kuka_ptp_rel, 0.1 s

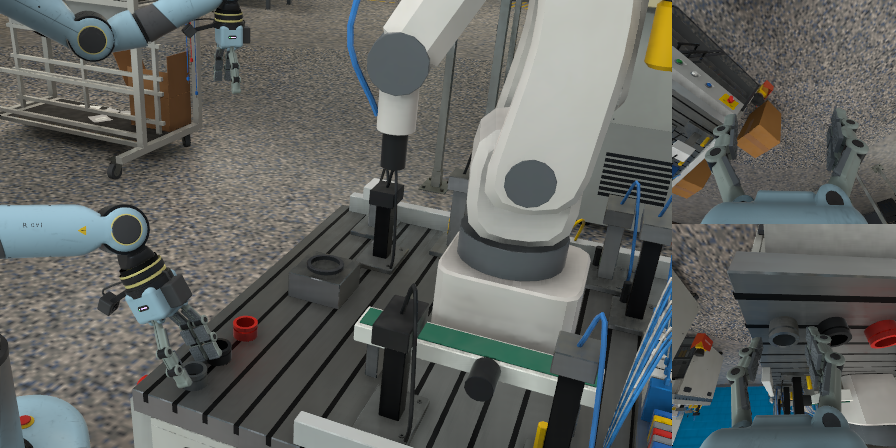R joints -16 44 101 19 -62 55, 374 -527 30, 37 -30 -88, 64 77 1, 56. L joints 53 0 62 0 -115 0, 615 241 242, 0 0 -100, 0 100 0, 104. Torso joints 527. Camera 222 -1385 661, 35 84 -42, 93 -37 5

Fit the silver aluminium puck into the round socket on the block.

R: GRIP(27.0)
